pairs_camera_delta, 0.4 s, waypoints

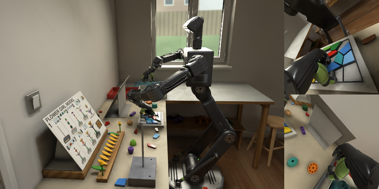R 52 -106 1836, 2 95 31, -98 8 -20, 21, tips 16 21 107, 17 72 108, 6 43 74, -10 40 66, -22 39 60. L 38 180 1513, 3 95 31, -97 10 -23, 18, tips 17 -24 106, 17 -70 108, 7 -43 74, -10 -39 64, -21 -39 59. Base. Camera 1438, -2 -95 -31

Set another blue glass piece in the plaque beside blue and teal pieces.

R: position x=+0 y=+0 z=+0 rotation rx=+0.1 ry=+0.0 rz=+0.0 grip=+1 thumb thumb_x=+0 thumb_y=+0 thumb_z=+0 index index_x=+0 index_y=+0 index_z=+0 middle middle_x=+0 middle_y=+0 middle_z=-1 ring ring_x=+0 ring_y=+0 ring_z=+0 little little_x=+1 little_y=+0 little_z=-1 | L: position x=+3 y=-4 z=-15 rotation rx=+0.0 ry=+2.3 rz=+1.2 grip=+4 thumb thumb_x=+0 thumb_y=+3 thumb_z=+0 index index_x=+0 index_y=-3 index_z=-1 middle middle_x=+0 middle_y=+0 middle_z=+0 ring ring_x=+0 ring_y=-1 ring_z=+1 little little_x=+0 little_y=+0 little_z=+0 | base forward=+0 left=+0 turn_left=+0.0
